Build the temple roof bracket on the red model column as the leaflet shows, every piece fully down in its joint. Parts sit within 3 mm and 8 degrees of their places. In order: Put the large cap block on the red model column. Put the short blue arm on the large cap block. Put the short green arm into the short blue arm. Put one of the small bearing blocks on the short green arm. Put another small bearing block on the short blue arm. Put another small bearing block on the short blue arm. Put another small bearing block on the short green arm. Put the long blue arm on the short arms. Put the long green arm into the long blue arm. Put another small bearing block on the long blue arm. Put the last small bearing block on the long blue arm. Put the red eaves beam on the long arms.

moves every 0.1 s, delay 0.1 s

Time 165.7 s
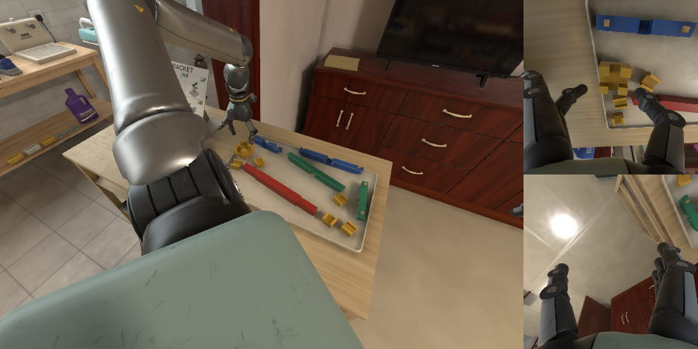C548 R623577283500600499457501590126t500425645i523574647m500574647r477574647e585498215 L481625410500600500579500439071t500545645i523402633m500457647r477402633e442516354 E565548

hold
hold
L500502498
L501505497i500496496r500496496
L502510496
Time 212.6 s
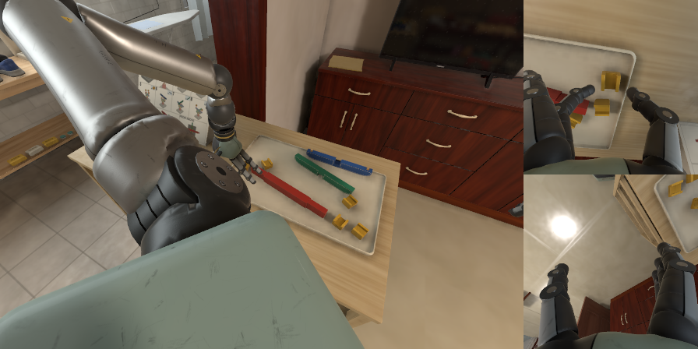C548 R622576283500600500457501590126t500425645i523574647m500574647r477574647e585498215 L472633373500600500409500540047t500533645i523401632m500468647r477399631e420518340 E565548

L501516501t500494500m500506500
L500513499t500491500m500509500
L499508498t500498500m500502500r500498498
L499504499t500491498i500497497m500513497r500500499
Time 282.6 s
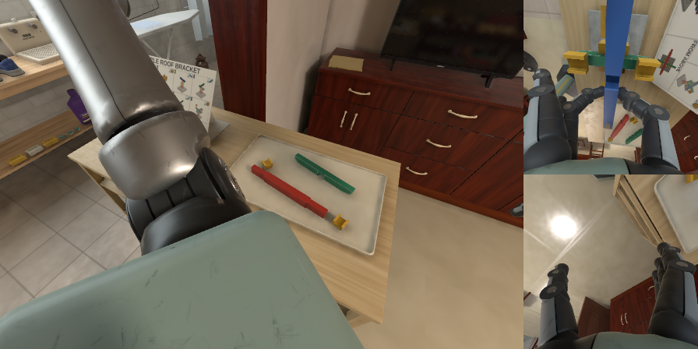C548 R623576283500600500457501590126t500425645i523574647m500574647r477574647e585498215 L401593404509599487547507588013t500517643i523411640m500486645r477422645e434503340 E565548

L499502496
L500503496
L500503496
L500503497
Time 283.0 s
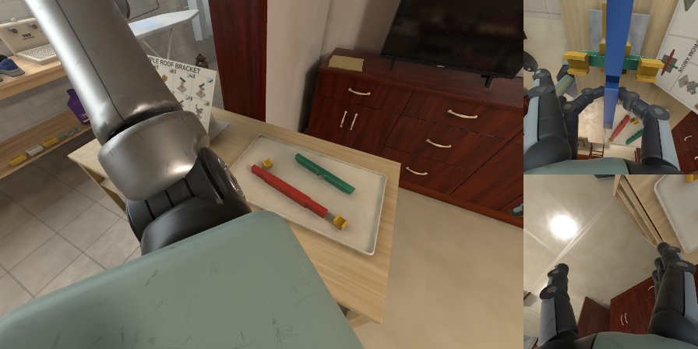C548 R623576283500600500457501590126t500425645i523574647m500574647r477574647e585498215 L401594403509599487547507588013t500517643i523411640m500486645r477422645e433503340 E565548

L500502497
L500503497
L499503498
L499503498
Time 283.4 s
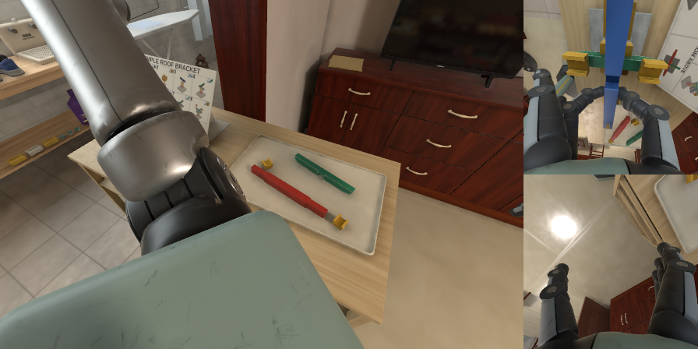C548 R623576283500600500457501590126t500425645i523574647m500574647r477574647e585498215 L401596402509599487547507588013t500517643i523411640m500486645r477422645e432503339 E565548

L500503499
L500504499
L500504499
hold
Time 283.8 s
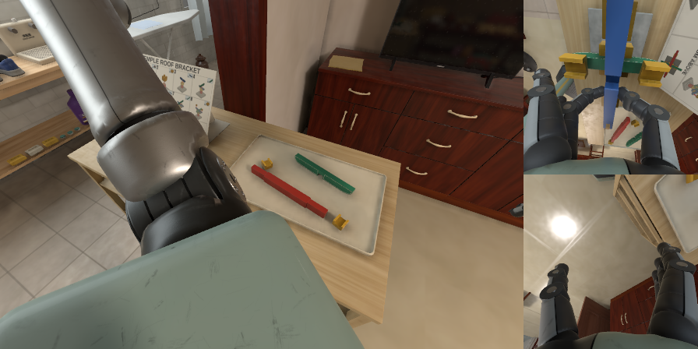C548 R623576283500600500457501590126t500425645i523574647m500574647r477574647e585498215 L401598402509599487547507588013t500517643i523411640m500486645r477422645e432504340 E565548

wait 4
Lt500484493m500522490
Lt500499500m500502500
Lt500501500m500500501
Lm500500499
Lt500501499m500500499
Lt500501500m500500499
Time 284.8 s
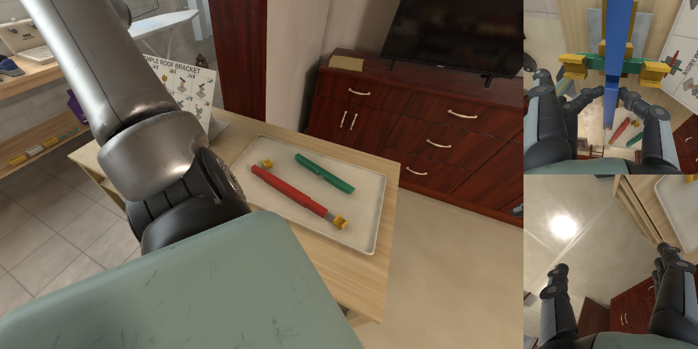C548 R623576283500600500457501590126t500425645i523574647m500574647r477574647e585498215 L401598402509599487547507588018t500519644i523411640m500484645r477422645e432504340 E565548

Lt500504500i500499499m500496500r500498499
Lt500504500m500496500
Lt500504500
Li500495496m500497501r500490495
Lt500502501i500488491m500497501r500484491
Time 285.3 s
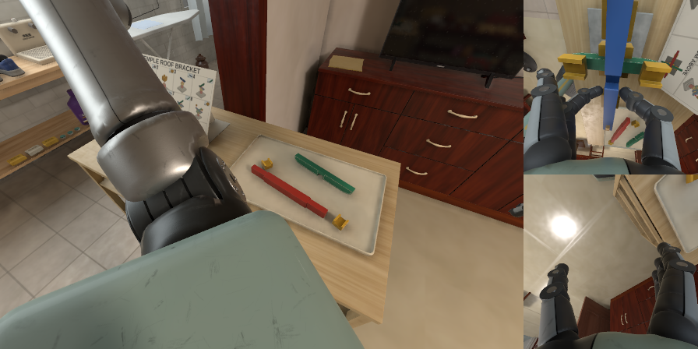C548 R623576283500600500457501590126t500425645i523574647m500574647r477574647e585498215 L401598402509599487547507588025t500523644i523414642m500480645r477421644e432504340 E565548

Li500489492
Li500490493r500486490
Li500488490
L499497498i500491492m500499500r500493495
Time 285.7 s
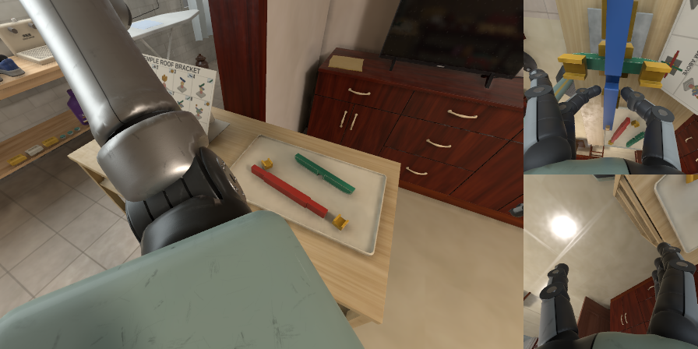C548 R623576283500600500457501590126t500425645i523574647m500574647r477574647e585498215 L401598402509599487547507588029t500525644i523406637m500478646r477405635e432504340 E565548

L499494498i500495496r500496497
L500488498i500498498r500498498
L502480498i500499499
L507477497t500501500m500498500r500497498
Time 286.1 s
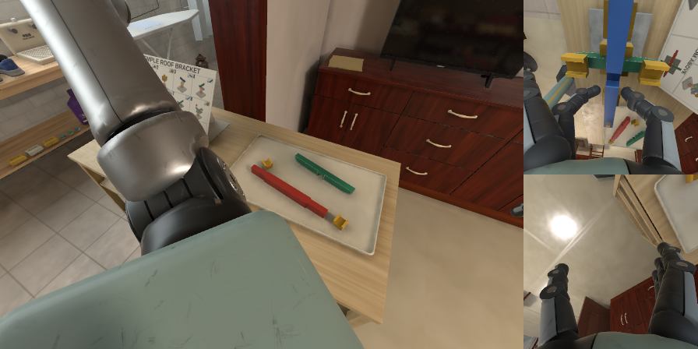C548 R623576283500600499457501590126t500425645i523574647m500574647r477574647e585498215 L401595402509599487547507588030t500525645i523398630m500477646r477400631e433502339 E565548

L514480496500501500500r500498498
L524486494r500496496
L534492492501502500500r500498498
L542496490501503500500r500499499
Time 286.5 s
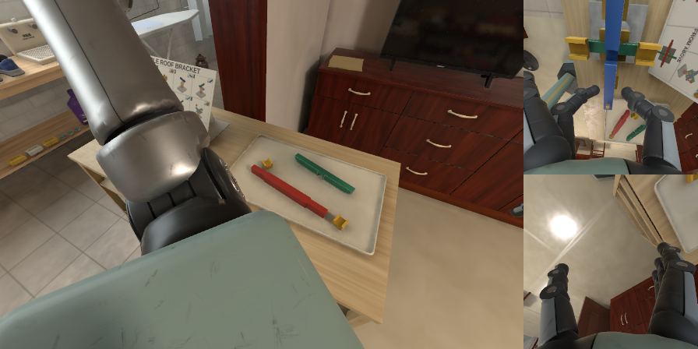C548 R623576283500600499457501590126t500425645i523574647m500574647r477574647e585498215 L408588401508599487548508588032t500525645i523398629m500475646r477399630e436497336 E565548

L547498488501503500500t500501500e498489484
L551500488501503501500e496492486
L552502488501503501500e497494489
L553506489501503500500e493500494
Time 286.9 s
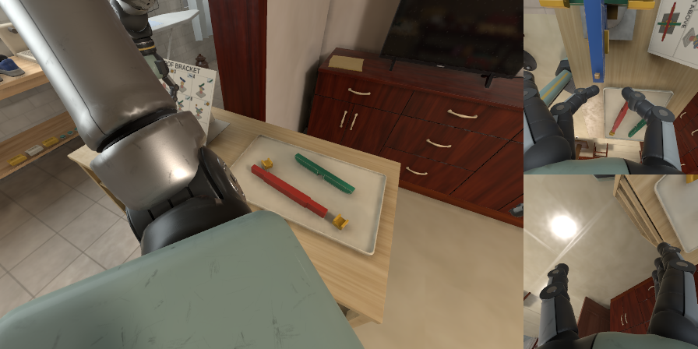C548 R623576283500600499457501590126t500425645i523574647m500574647r477574647e585498215 L428587397506599488551507585033t500526645i523398629m500475646r477398629e435491328 E565548

L552512489501502500500e484512501
L550516489501502500500e478524508
L549517489501503500500e482526513
L550516489501503500500e493520516
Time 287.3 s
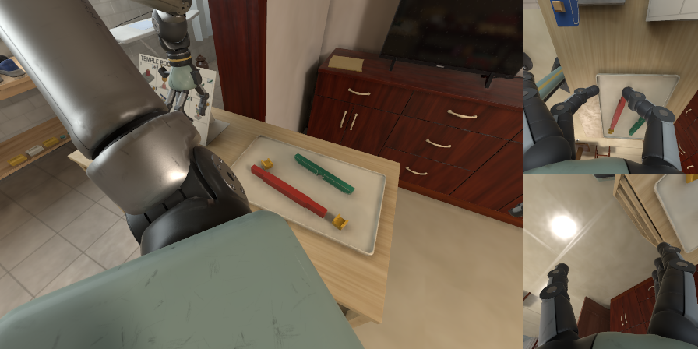C548 R622577283500600500457501590126t500425645i523574647m500574647r477574647e585498216 L451592392505599490555506584033t500526645i523398629m500475646r477398629e428495328 E565548

L550516489501503500500
L551516488501503500500
L551516488501503500500
L550517489502503500500
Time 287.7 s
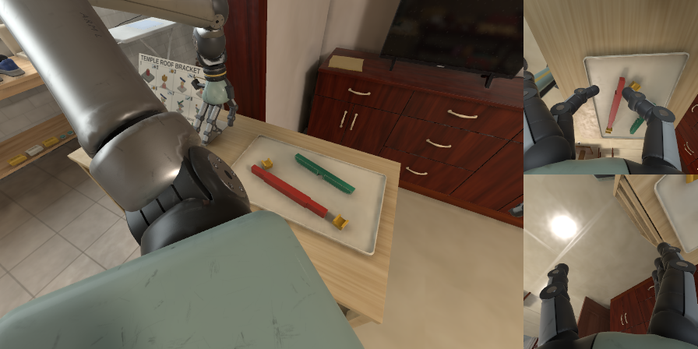C548 R623576283500600500457501590126t500425645i523574647m500574647r477574647e585498215 L476600387503600492559504581034t500526645i523398629m500475646r477398629e429504338 E565548

L549517489502503500500e521511526
L550517489501503500500e525512528
L551517488501503500500
L550516489502503500500
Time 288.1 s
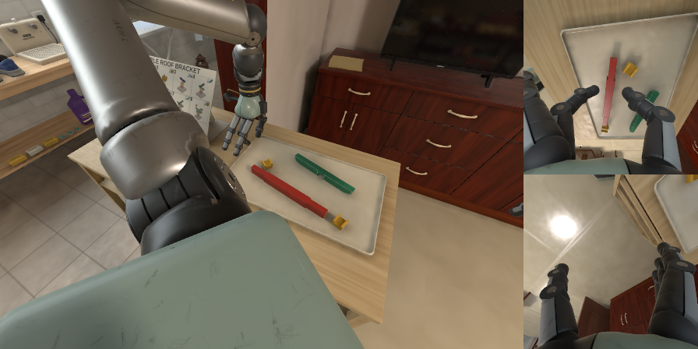C548 R622576283500600500457501590126t500425645i523574647m500574647r477574647e585498215 L495607383502600494562504578034t500526645i523398629m500475646r477398629e437507346 E565548

L550516489502503500500
L549516489502503500500
L546515489502502500500e541509519
L547514489502503500500e547499513
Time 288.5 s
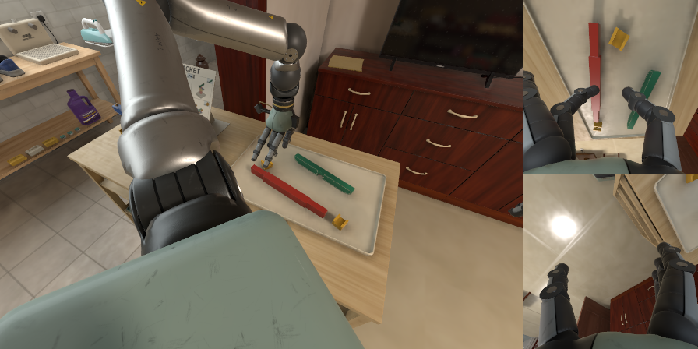C548 R622576283500600499457501590126t500425645i523574647m500574647r477574647e585498215 L519616378501600496566502575034t500526645i523398629m500475646r477398629e455516360 E565548

L549514489e552494508
L550515489501503499500
L549516489501504499500
L546514489502503499500e551502500
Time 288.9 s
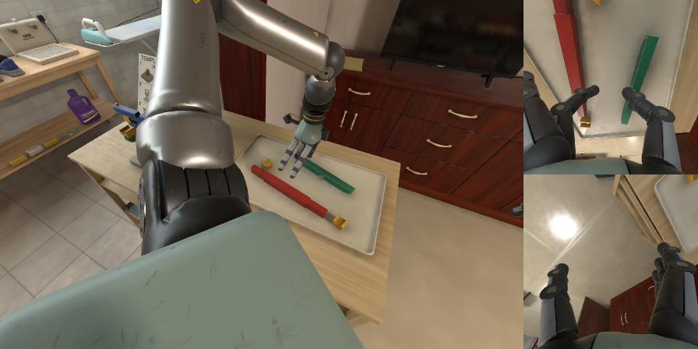C548 R622576283500600500457501590126t500425645i523574647m500574647r477574647e584498215 L540623374500600498569502573034t500526645i523398629m500475646r477398629e479514362 E565548

L541512490502503499500e545505499
L534510491
L527508493501502499500
L520505494
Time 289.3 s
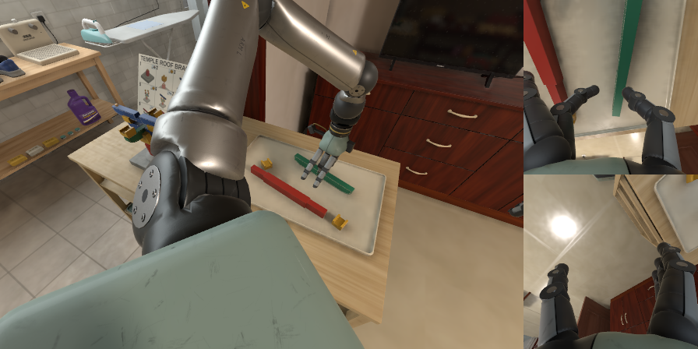C548 R622577283500600500457501590126t500425645i523574647m500574647r477574647e584498215 L557629371500600500571500570034t500526645i523398629m500475646r477398629e495516361 E565548

L513503496
L507501498
L503500499500501500500
hold
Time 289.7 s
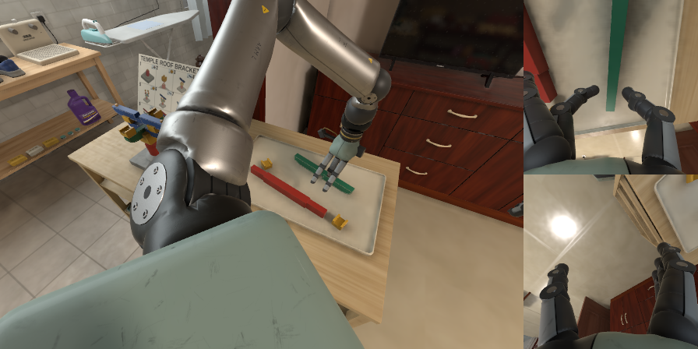C548 R622577283500600500457501590126t500425645i523574647m500574647r477574647e584498215 L562631370500600500572500570034t500526645i523398629m500475646r477398629e499516360 E565548

hold
L499498498
hold
hold
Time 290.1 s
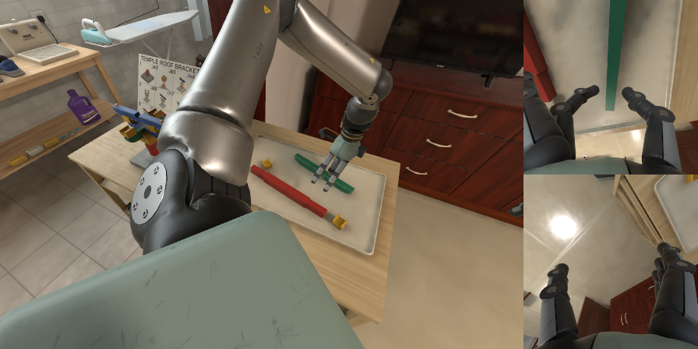C548 R622577283500600500457501590126t500425645i523574647m500574647r477574647e584498215 L562631369500600500572500569034t500526645i523398629m500475646r477398629e500516360 E565548

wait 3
L499499500
hold
hold
L499501499
L499504500
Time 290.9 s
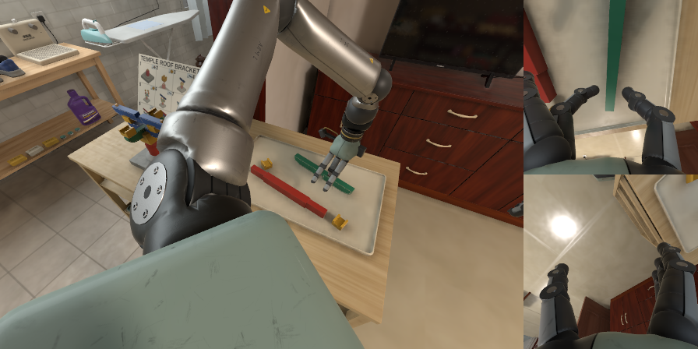C548 R622577283500600500457501590126t500425645i523574647m500574647r477574647e584498215 L562631370500600500572500569034t500526645i523398629m500475646r477398629e500516360 E565548

L499509501500499500500
L499513502
L499514501
L499513500t500499500m500501500
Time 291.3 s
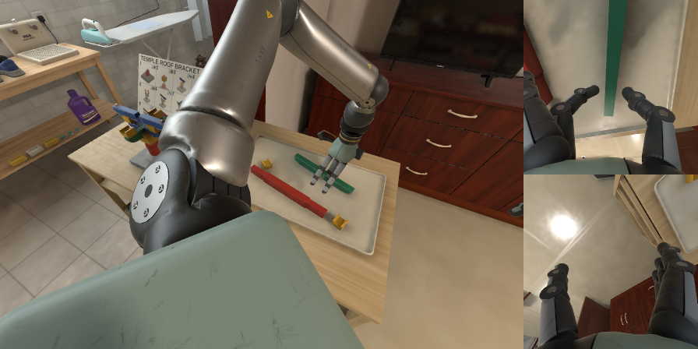C548 R622577283500600500457501590126t500425645i523574647m500574647r477574647e584498215 L562636371500600500572500570034t500526645i523398629m500475646r477398629e501519361 E565548

L499511499t500495500m500505500
L499508499t500492500m500508500
L499505499t500490500m500510500
L500502499t500493498i500502501m500510497r500501501
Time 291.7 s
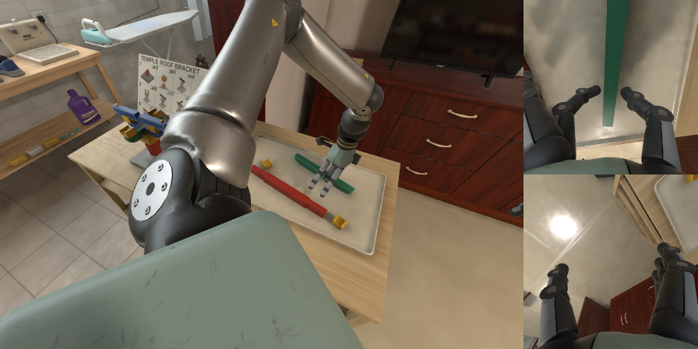C548 R622577283500600500457501590126t500425645i523574647m500574647r477574647e584498215 L562641371500600500572500570024t500522645i523398629m500480646r477398629e503521361 E565548

Lt500500501i500499500m500500501r500499500
Lt500496499i500500501m500507498r500500501
Lt500485494i500502502m500522490r500505504
Lt500475488i500506505m500536479r500506505
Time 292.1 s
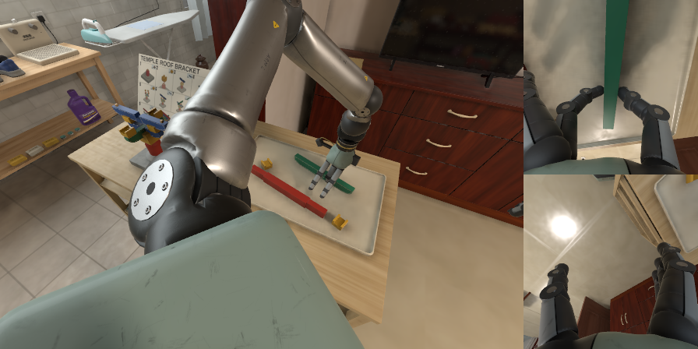C548 R622577283500600500457501590126t500425645i523574647m500574647r477574647e584498215 L562641371500600500572500570017t500518645i523397629m500484646r477398630e503522361 E565548

Lt500474486i500509507m500537477r500506505
Lt500475488i500506505m500536479r500506505
L499499498t500477489i500504503m500535480r500506505
Lr500507505
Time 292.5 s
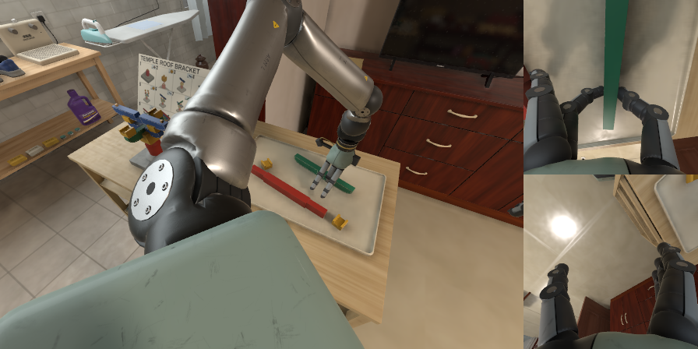C548 R622577283500600500457501590126t500425645i523574647m500574647r477574647e584498215 L562641371500600500572500570013t500516644i523410639m500485645r477405635e503522361 E565548

Li500501501m500534480r500506504
Lt500478489
Lm500534481r500504502
Lr500504502
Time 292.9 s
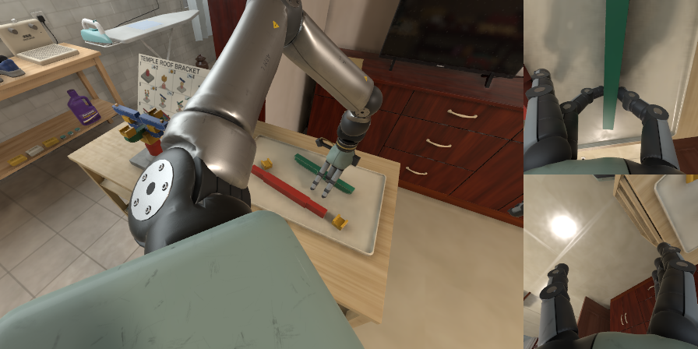C548 R622577283500600500457501590126t500425645i523574647m500574647r477574647e584498215 L562641371500600500572500570013t500516644i523411640m500485645r477414641e503522361 E565548

L499498499r500504502
L499494499r500505503
L499489499
L499481499501499500500
L497474499
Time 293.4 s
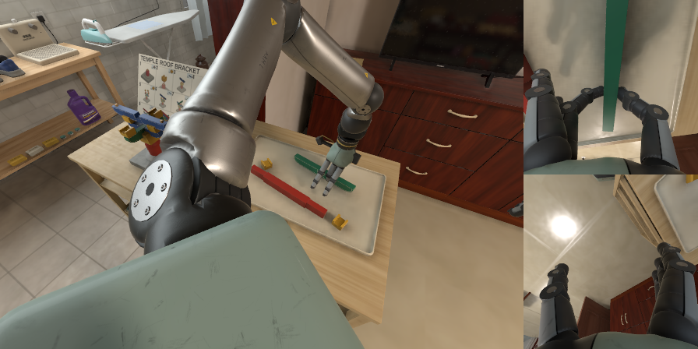C548 R622577283500600499457501590126t500425645i523574647m500574647r477574647e584498215 L562637371500600500571500570013t500516644i523411640m500485645r477418644e501519361 E565548

L490473501500497500500
L481475504500494500500
L470476507500490501500
L460477509500487501500e460499505
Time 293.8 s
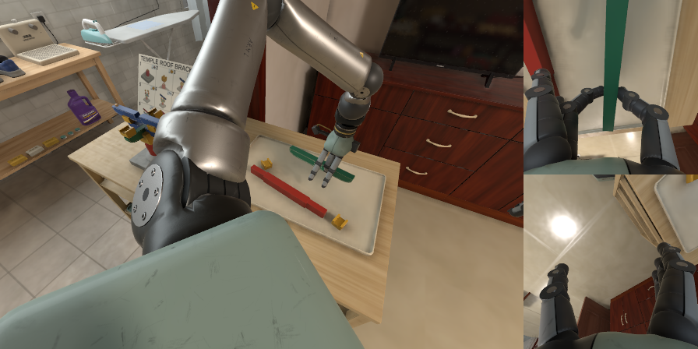C548 R622577283500600500457501590126t500425645i523574647m500574647r477574647e584498215 L554626373500600500565500576013t500516644i523411640m500485645r477419644e490514361 E565548

L454477511500485501500
L452476512500484501500
L451475512501483501500
L451475512501483502500e457496493
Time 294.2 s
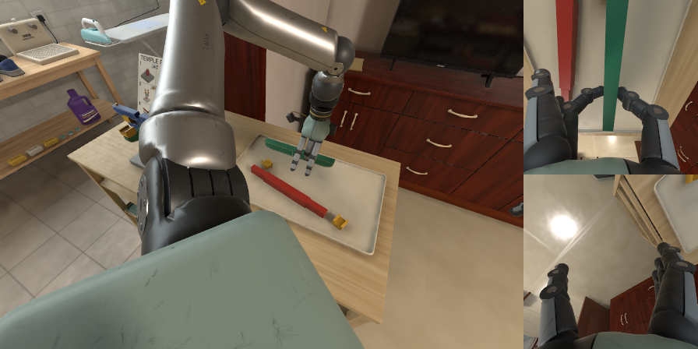C548 R622576283500600499457501590126t500425645i523574647m500574647r477574647e584498215 L537617378500600500548500588013t500516644i523411640m500485645r477419644e473515363 E565548

L450474512500484502500e464483485
L451474511500484502500e468476479
L450474511500483501500e471477477
L449474513500483501500e472480476
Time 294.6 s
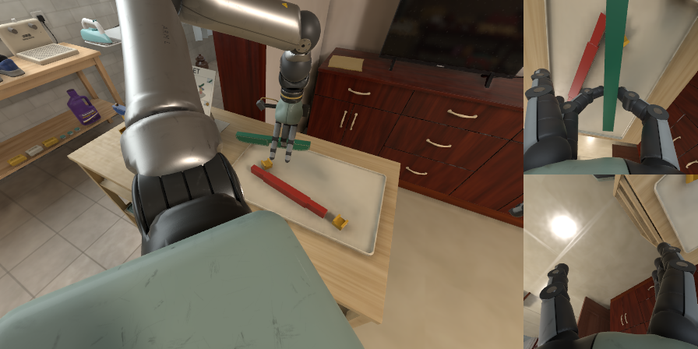C548 R622576283500600500457501590126t500425645i523574647m500574647r477574647e584498215 L513606384498600500521501598013t500516644i523411640m500485645r477419644e450509354 E565548

L449474513500484502500e479476474
L450475512500484502500e483477474
L450474512500483501500
L452475511500484501500
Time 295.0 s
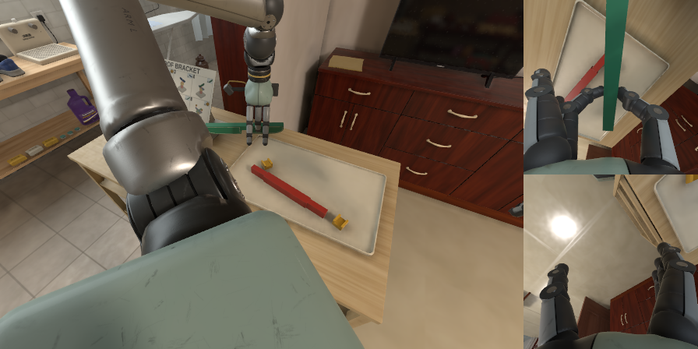C548 R622576283500600500457501590126t500425645i523574647m500574647r477574647e585498215 L491595390498600499496501600013t500516644i523411640m500485645r477419644e439500342 E565548

L451474512500484502500
L450475512500484502500
L450477512500483501500
L449479512500483501500
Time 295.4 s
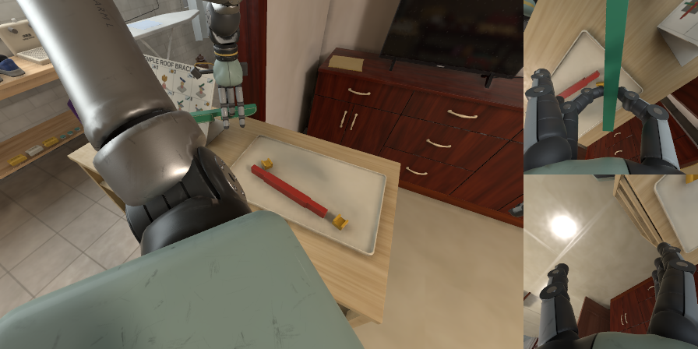C548 R622576283500600500457501590126t500425645i523574647m500574647r477574647e585498215 L470585396497600497471502596013t500516644i523411640m500485645r477419644e434496334 E565548

L450480511500484501500
L449481511499483501500e508490494
L448480512499483501500e514487497
L449480513500483501500e514492503
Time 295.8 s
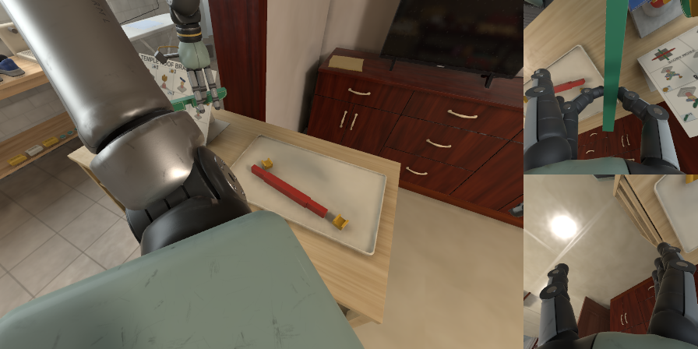C548 R623576283500600500457501590126t500425645i523574647m500574647r477574647e585498215 L448577402497600495448503585013t500516644i523411640m500485645r477419644e436492331 E565548

L448482513500483501500
L448486512500483501500e515503515
L447492513500482501500e517507520
L447496512500482501500e514514526
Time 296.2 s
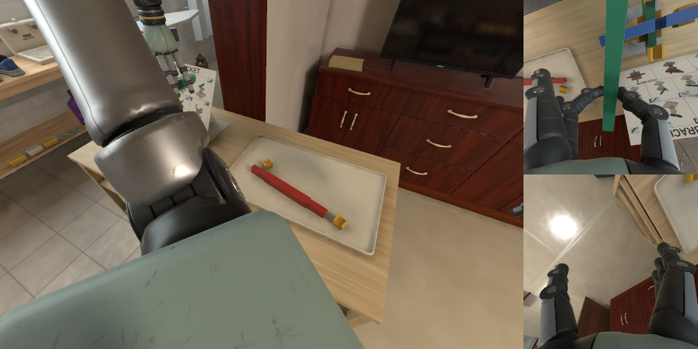C548 R622576283500600500457501590126t500425645i523574647m500574647r477574647e585498215 L425571409498600494427503569013t500516644i523411640m500485646r477419644e442493336 E565548

L452499511499484501500
L458502510500487501500
L467505508500490501500
L475507505500492501500
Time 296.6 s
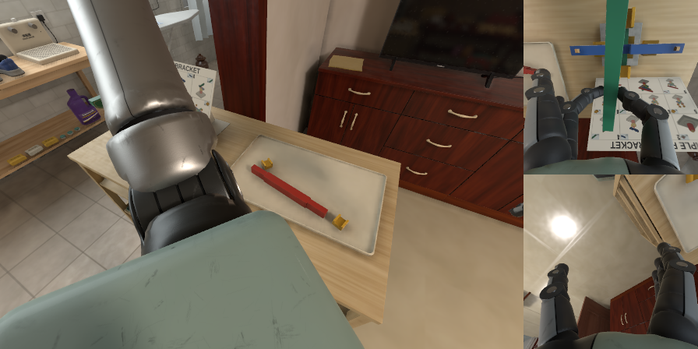C548 R623576283500600500457501590126t500425645i523574647m500574647r477574647e585498215 L408572413499600492415503553013t500516644i523411640m500485646r477419644e445500345 E565548

L484515502500494501500
L491524500
L496526499
L499523498
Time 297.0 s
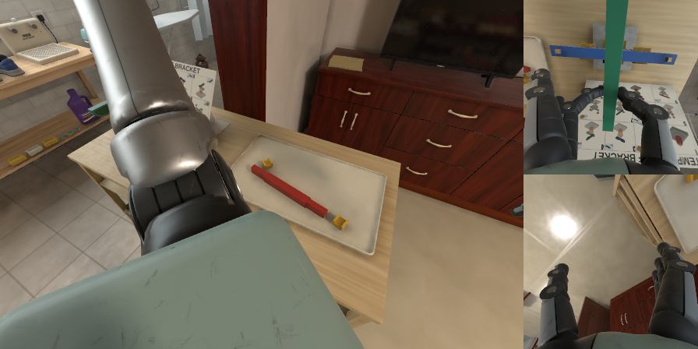C548 R623576283500600500457501590126t500425645i523574647m500574647r477574647e585498215 L402582415499600492412503547013t500516644i523411640m500485646r477419644e441509350 E565548

L500515498
L500509498
L500505498
L500503498
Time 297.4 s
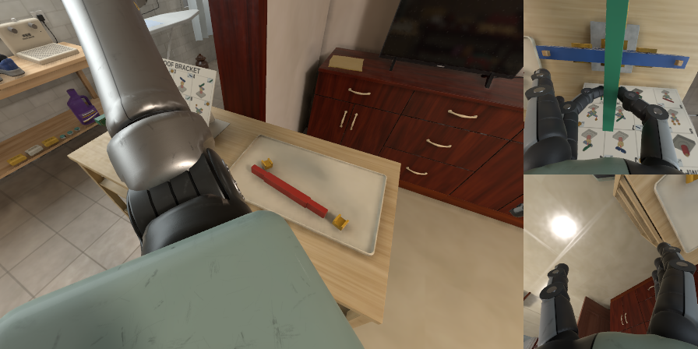C548 R623576283500600500457501590126t500425645i523574647m500574647r477574647e585498215 L402587415499600492412503547013t500516644i523411640m500485646r477419644e438510349 E565548

hold
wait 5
L499499498
L499499497
hold
